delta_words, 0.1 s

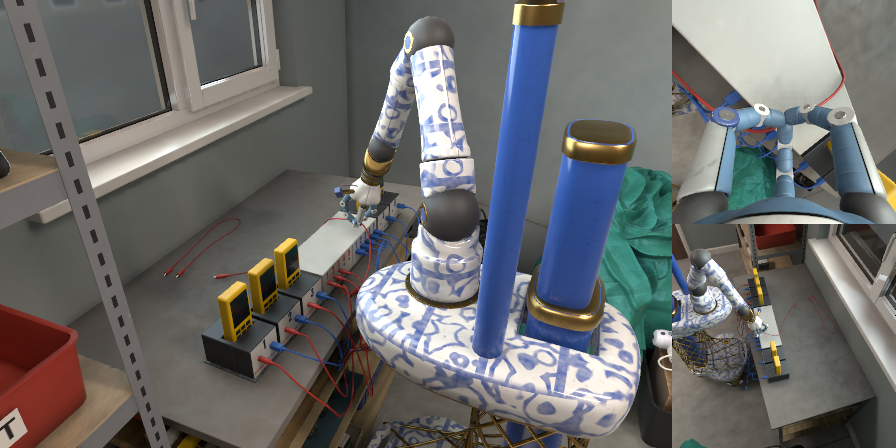R 30 629 1196, -30 94 17, 5 -16 99, 0, tips 0 -7 132, 8 4 135, -7 5 133. Base. Camera 1501, -2 47 88, 100 4 0

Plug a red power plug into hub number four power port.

R up 21 tipaway 0t500508494i486492488m512491490 B500500500
